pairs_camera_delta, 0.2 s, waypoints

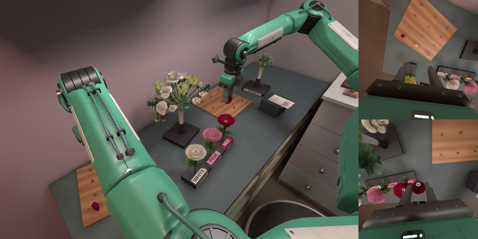R 213 -97 813, 3 76 65, 65 -51 56, 35. L -192 88 524, 3 75 66, 61 -54 58, 53. Base. Camera 687, -3 -76 -65

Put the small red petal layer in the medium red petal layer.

R: position x=-10 y=+33 z=-38 rotation rx=-0.1 ry=+0.0 rz=+0.1 grip=-3 | L: position x=+0 y=+0 z=+0 rotation rx=-0.7 ry=+0.3 rz=-0.3 | base forward=+0 left=-1 turn_left=+0.0
